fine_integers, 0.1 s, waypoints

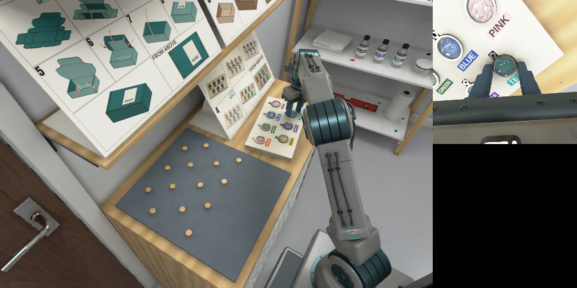R 426 -432 39, 1 0 -100, -50 -87 -1, 38. Base. Camera 219 368 763, 38 -53 -76, -83 -56 -4
42555,-43185,3869,-30287,8106,-131,3765,0,0,0

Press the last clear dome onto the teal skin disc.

42555,-43185,4669,-30338,8126,-30,3765,0,7,2
